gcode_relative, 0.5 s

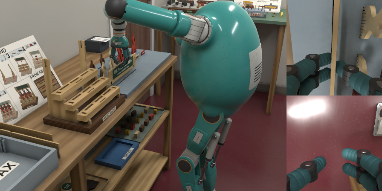R 16 -390 491, 1 -2 -100, 0 100 -2, 21, tips 0 -20 146, 12 18 146, -12 18 146. L 387 238 974, 0 0 -100, 99 16 0, 0, tips 0 8 145, 12 -9 147, -12 -9 146. Base. Camera -600 1567 1586, 49 -76 -43, -84 -54 -1

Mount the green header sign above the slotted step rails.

T1 G91 G1 X0.0 Y0.0 Z0.0 A0.0 B0.0 C0.0 S21.2
T2 G91 G1 X3.6 Y46.6 Z105.0 A-0.1 B0.4 C0.0 S0.0
